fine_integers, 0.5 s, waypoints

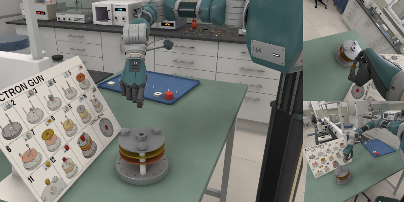R 483 -103 146, 0 1 -100, 48 88 0, 7, tips 18 31 106, 18 61 108, 6 45 63, -10 43 56, -22 41 51. Base. Camera 805 635 523, -40 -82 -41, -90 44 -1
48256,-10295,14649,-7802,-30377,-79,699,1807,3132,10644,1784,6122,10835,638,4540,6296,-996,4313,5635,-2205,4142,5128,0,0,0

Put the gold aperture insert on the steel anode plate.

52702,-275,14220,-8671,-30180,-147,0,1804,3630,10342,1914,5328,10429,638,4542,6288,-1010,4304,5655,-2137,4144,5181,2,1,0
